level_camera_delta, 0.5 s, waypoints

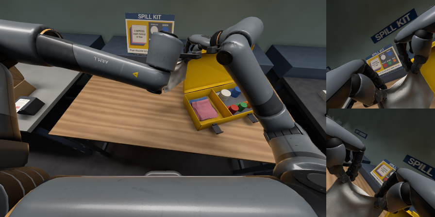R 101 271 463, -33 91 23, -44 -36 82, 0, tips 16 39 125, 24 54 126, 6 57 124, -14 43 56. L 10 269 426, 6 92 39, 19 37 -91, 0, tips 16 -39 124, 24 -53 126, 6 -52 123, -14 -43 56. Base. Head 0 55. Camera 655, 0 82 57, 100 0 0

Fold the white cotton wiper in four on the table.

R581514469491501495500t503521492i499487495m500494497r500500500 L576515468490500497500t502482493i499513495m500504498r500500500 B500500500
